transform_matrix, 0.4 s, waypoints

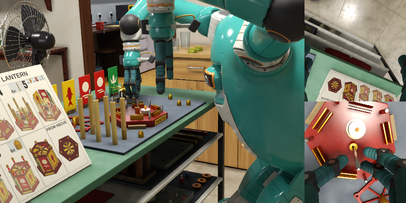R 410 -145 105, -2 10 -100, 28 96 9, 19, tips 0 -19 145, 12 20 146, -12 15 146. L 327 354 254, 0 1 -100, 11 99 1, 126, tips 0 75 145, 12 -74 147, -12 -74 147. Base. Camera 355 1257 445, 0 -97 -26, -100 1 -4
right matrix: -0.960 0.279 -0.024 0.410 0.275 0.957 0.096 -0.145 0.049 0.085 -0.995 0.105; gripper: 0.019; thumb: 0.000 -0.019 0.145; index: 0.012 0.020 0.146; middle: -0.012 0.015 0.146
left matrix: -0.994 0.105 0.001 0.327 0.105 0.994 0.006 0.354 0.000 0.006 -1.000 0.254; gripper: 0.126; thumb: 0.000 0.075 0.145; index: 0.012 -0.074 0.147; middle: -0.012 -0.074 0.147
base: 0.000 0.000 0.000

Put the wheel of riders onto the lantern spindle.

right matrix: -0.960 0.279 -0.020 0.412 0.277 0.957 0.087 -0.152 0.043 0.078 -0.996 0.156; gripper: 0.037; thumb: 0.000 -0.028 0.145; index: 0.012 0.027 0.146; middle: -0.012 0.026 0.146
